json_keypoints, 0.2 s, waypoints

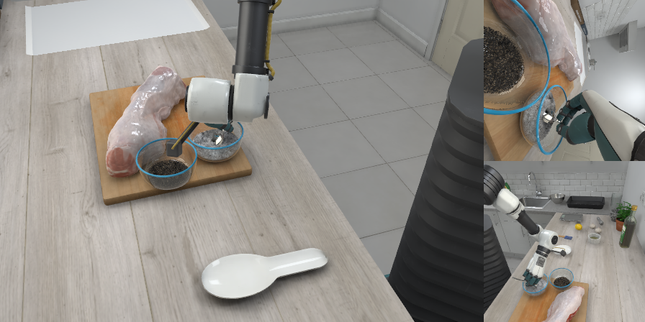R 207 -558 75, -58 25 -78, -42 -91 2, 2, tips 16 38 124, 24 55 125, 7 55 125, -10 40 62, -22 39 57. Camera 911 -157 659, -68 -35 -64, -46 89 0
{"arm": {"points": [276.6, -588.0, 168.6, 212.2, -548.2, 74.9, 202.8, -568.5, 75.4], "thumb": [15.8, 37.8, 124.4], "index": [24.3, 54.9, 125.2], "middle": [6.8, 55.4, 125.3], "ring": [-9.7, 40.3, 62.1], "little": [-21.5, 39.2, 56.6]}}

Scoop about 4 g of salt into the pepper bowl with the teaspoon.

{"arm": {"points": [274.9, -586.5, 171.1, 217.9, -550.8, 71.2, 209.4, -568.9, 71.6], "thumb": [16.2, 41.9, 123.3], "index": [23.5, 53.6, 124.7], "middle": [6.5, 53.1, 124.4], "ring": [-9.7, 40.4, 61.9], "little": [-21.3, 39.2, 57.2]}}
